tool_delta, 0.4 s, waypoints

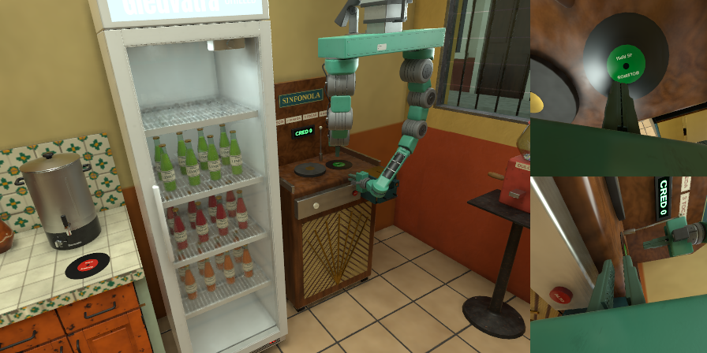R 445 832 1822, -46 7 89, -3 -100 7, 16. L 414 778 2021, 1 100 10, 99 0 -16, 0. Base. Camera 1760, -3 40 92, 100 7 0

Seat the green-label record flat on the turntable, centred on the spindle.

R500494509500500500500 L517512556500501500500 B500500500
